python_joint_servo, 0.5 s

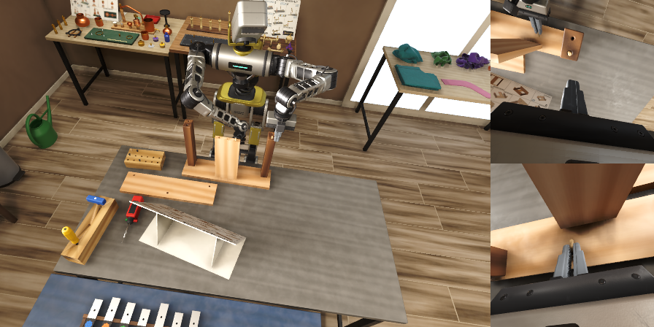R joints 83 -5 -127 95 32 -74 -55, 445 53 794, 71 3 -71, 4 -100 0, 6. L joints 117 37 -103 77 109 -99 41, 507 224 1109, 0 0 -100, -3 100 0, 0. Torso joints 407. Base. Camera 1321 153 1921, -63 -4 -78, -15 99 8
right.servo_j([1.451, -0.089, -2.225, 1.650, 0.567, -1.290, -0.966])
right.gripper.move(0.006)
left.servo_j([2.036, 0.653, -1.789, 1.347, 1.911, -1.719, 0.712])
left.gripper.move(0.000)
torso.move(0.407)
base.move(0.000, 0.000, 0.000)

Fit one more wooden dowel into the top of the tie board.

right.servo_j([1.499, -0.071, -2.190, 1.700, 0.603, -1.312, -0.986])
right.gripper.move(0.000)
